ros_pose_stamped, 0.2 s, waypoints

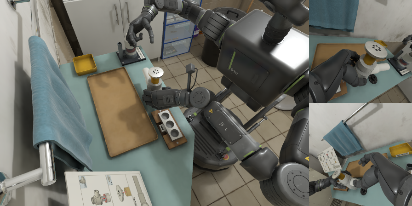R 397 -335 959, 27 89 -38, 96 -29 -1, 57, tips 15 11 125, 23 83 125, 6 83 125, -10 40 66, -22 39 60. L 447 -168 848, -21 -76 -62, -97 26 1, 60, tips 10 -9 124, 22 -84 126, 4 -84 126, -12 -79 122, -27 -88 110. Base. Camera 714 182 1392, -35 -45 -82, -82 57 4
right_pose: {position: {x: 0.3966, y: -0.3351, z: 0.9589}, orientation: {x: -0.669, y: -0.490, z: -0.445, w: 0.337}}
right_gripper: {position: 0.0569}
right_thumb: {thumb_x: 0.0154, thumb_y: 0.0108, thumb_z: 0.1247}
right_index: {index_x: 0.0232, index_y: 0.0826, index_z: 0.1253}
right_middle: {middle_x: 0.0064, middle_y: 0.0828, middle_z: 0.1250}
right_ring: {ring_x: -0.0098, ring_y: 0.0404, ring_z: 0.0662}
right_little: {little_x: -0.0216, little_y: 0.0393, little_z: 0.0596}
left_pose: {position: {x: 0.4468, y: -0.1676, z: 0.8479}, orientation: {x: 0.549, y: -0.712, z: 0.262, w: 0.351}}
left_gripper: {position: 0.0605}
left_thumb: {thumb_x: 0.0102, thumb_y: -0.0088, thumb_z: 0.1241}
left_index: {index_x: 0.0217, index_y: -0.0844, index_z: 0.1256}
left_middle: {middle_x: 0.0039, middle_y: -0.0842, middle_z: 0.1257}
left_ring: {ring_x: -0.0124, ring_y: -0.0788, ring_z: 0.1216}
left_little: {little_x: -0.0270, little_y: -0.0876, little_z: 0.1097}
base: {forward: 0.0000, left: 0.0000, turn_left: 0.000}

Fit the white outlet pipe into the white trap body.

right_pose: {position: {x: 0.3963, y: -0.3345, z: 0.9589}, orientation: {x: -0.669, y: -0.491, z: -0.444, w: 0.337}}
right_thumb: {thumb_x: 0.0154, thumb_y: 0.0109, thumb_z: 0.1248}
right_index: {index_x: 0.0231, index_y: 0.0828, index_z: 0.1253}
right_middle: {middle_x: 0.0053, middle_y: 0.0833, middle_z: 0.1250}
right_ring: {ring_x: -0.0098, ring_y: 0.0404, ring_z: 0.0655}
right_little: {little_x: -0.0213, little_y: 0.0393, little_z: 0.0591}
left_pose: {position: {x: 0.4480, y: -0.1647, z: 0.8515}, orientation: {x: 0.547, y: -0.711, z: 0.266, w: 0.353}}
left_gripper: {position: 0.0766}
left_thumb: {thumb_x: 0.0127, thumb_y: 0.0007, thumb_z: 0.1241}
left_index: {index_x: 0.0212, index_y: -0.0959, index_z: 0.1256}
left_middle: {middle_x: 0.0039, middle_y: -0.0943, middle_z: 0.1257}
left_ring: {ring_x: -0.0124, ring_y: -0.0912, ring_z: 0.1216}
left_little: {little_x: -0.0275, little_y: -0.0978, little_z: 0.1056}
base: {forward: 0.0005, left: -0.0001, turn_left: 0.001}
